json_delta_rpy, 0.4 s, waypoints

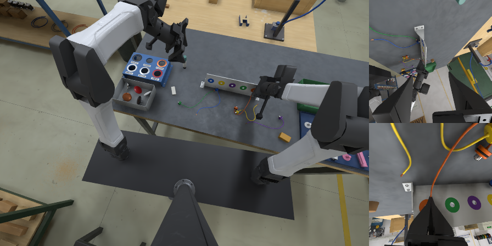R 474 -288 50, 65 12 -75, 4 98 19, 0. L 499 92 239, 20 -77 -60, 96 4 27, 75. Camera 9 9 680, 36 6 -93, 16 -99 0

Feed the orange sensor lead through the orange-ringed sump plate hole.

{"right": {"position": {"x": 5.4, "y": -6.0, "z": 5.9}, "rotation": {"roll": -8.9, "pitch": -5.5, "yaw": 8.8}}, "left": {"position": {"x": -0.1, "y": 0.0, "z": 0.0}}}
